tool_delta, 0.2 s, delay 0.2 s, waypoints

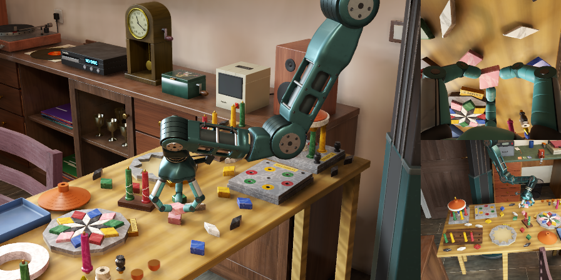R -81 716 1338, 0 100 0, -1 0 -100, 35, tips 0 -27 136, 21 12 136, -22 13 136. Base. Camera 1615, 0 37 93, 100 0 0

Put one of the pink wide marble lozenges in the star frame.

R512395500500500501485t500505497i495496497m506497496 B501500500
